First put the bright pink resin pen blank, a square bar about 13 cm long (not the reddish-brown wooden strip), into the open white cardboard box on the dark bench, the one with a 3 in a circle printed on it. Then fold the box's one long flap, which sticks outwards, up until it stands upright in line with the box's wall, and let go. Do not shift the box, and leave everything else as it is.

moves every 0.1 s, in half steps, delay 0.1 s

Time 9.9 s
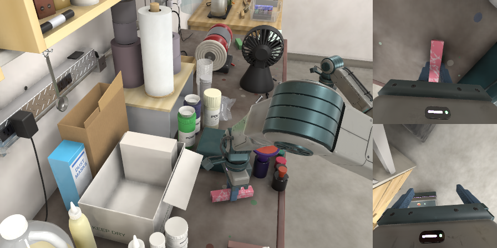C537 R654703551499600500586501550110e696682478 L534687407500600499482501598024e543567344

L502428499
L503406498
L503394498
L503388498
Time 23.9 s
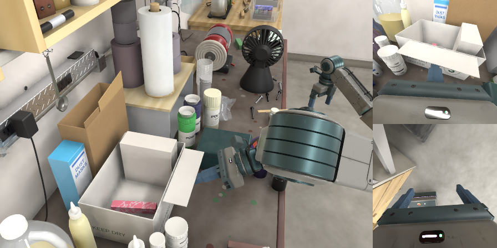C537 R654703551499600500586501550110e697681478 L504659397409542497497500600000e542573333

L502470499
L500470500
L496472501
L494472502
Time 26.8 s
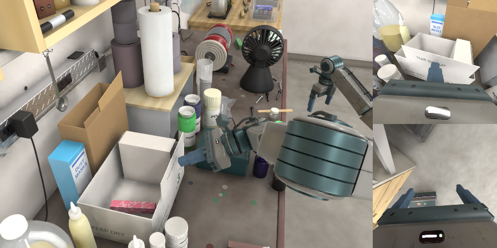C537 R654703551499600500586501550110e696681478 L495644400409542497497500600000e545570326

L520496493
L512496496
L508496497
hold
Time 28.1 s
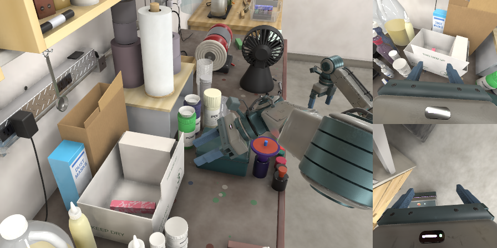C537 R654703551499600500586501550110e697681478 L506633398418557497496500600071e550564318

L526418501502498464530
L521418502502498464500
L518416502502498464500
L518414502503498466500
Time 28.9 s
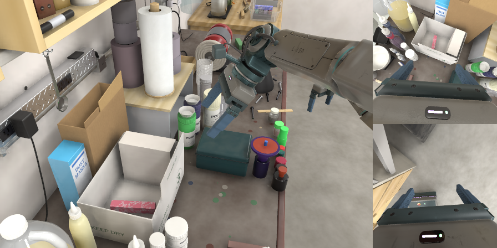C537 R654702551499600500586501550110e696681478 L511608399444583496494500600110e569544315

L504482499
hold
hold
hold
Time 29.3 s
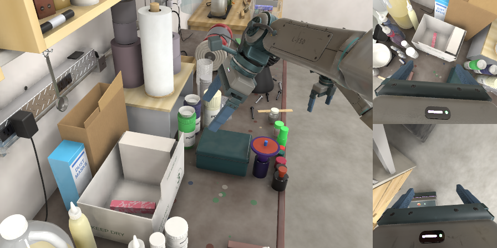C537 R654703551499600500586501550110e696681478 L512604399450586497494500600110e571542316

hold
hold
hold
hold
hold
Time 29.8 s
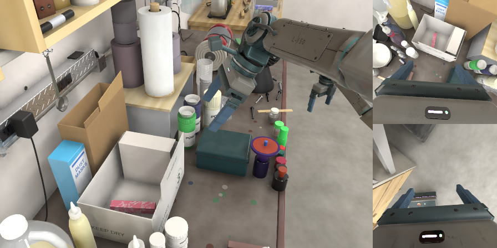C537 R654703551499600500586501550110e696681478 L512604399450586497494500600110e571542316

hold
hold
hold
hold
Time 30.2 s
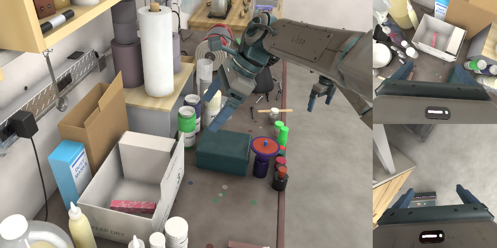C537 R654703551499600500586501550110e696681478 L512604399450586497494500600110e571542316

hold
hold
hold
hold
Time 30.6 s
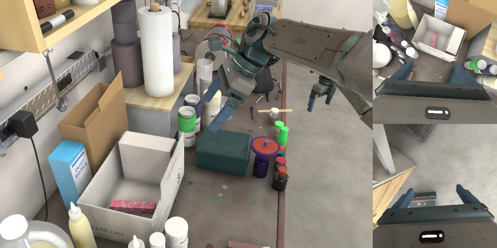C537 R654703551499600500586501550110e696681478 L512604399450586497494500600110e571542316

done
